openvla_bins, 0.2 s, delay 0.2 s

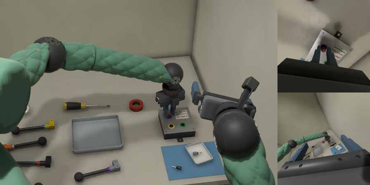R 192 1 1059, 1 -39 92, 97 22 8, 110. L 126 86 1847, -1 75 66, 90 -29 34, 20. Camera 1340, 1 -75 -66

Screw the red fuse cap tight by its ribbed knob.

128 128 128 128 128 128 255 128 128 128 128 128 128 18
